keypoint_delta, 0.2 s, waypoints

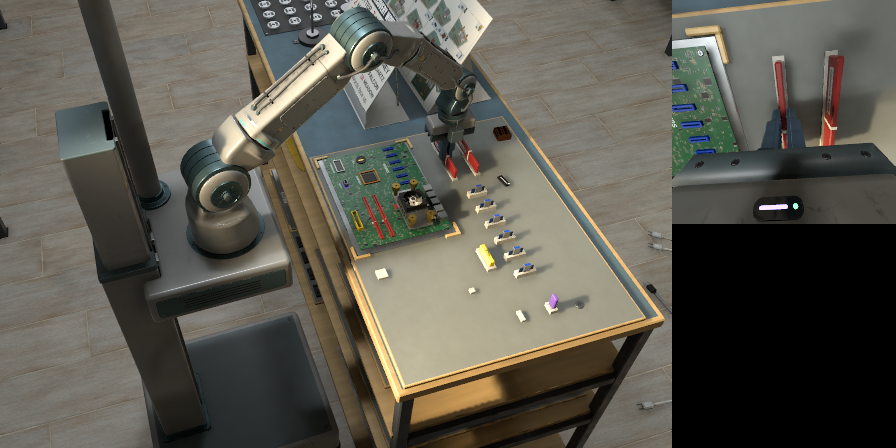R 266 1219 1301, 0 100 0, 96 0 29, 6. Base. Camera 1257, 0 75 66, 100 1 0

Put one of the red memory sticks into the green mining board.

R500459500506501501495501498 B500500500
